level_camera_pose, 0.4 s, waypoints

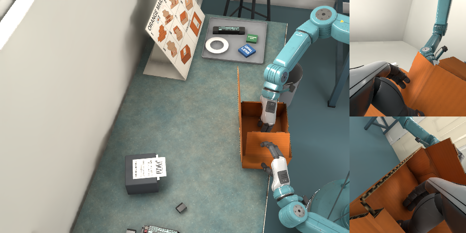R 263 1296 882, -27 96 -1, -8 -3 -100, 31, tips 14 23 124, 21 69 125, 4 68 124. L 250 1216 718, -39 45 81, -4 87 -50, 65, tips 15 -8 125, 21 -90 125, 4 -86 125. Base. Camera 2114, -4 80 59, 100 5 0
R566824470473596499492497400031t500500500i500500500m500500500 L563804429461545581496587450065t500500500i500500500m500500500 B500500500

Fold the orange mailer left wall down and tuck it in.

R566828471474597499492496400015t501503500i500498500m500499500 L562809433461567563494566425057t500496500i500506500m500505500
